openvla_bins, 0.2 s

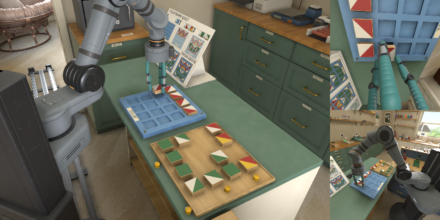R -32 -107 1192, 0 81 59, -31 56 -77, 54. Base. Camera 671, 0 -81 -58

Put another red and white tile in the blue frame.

129 136 134 128 133 131 89 128 128 128
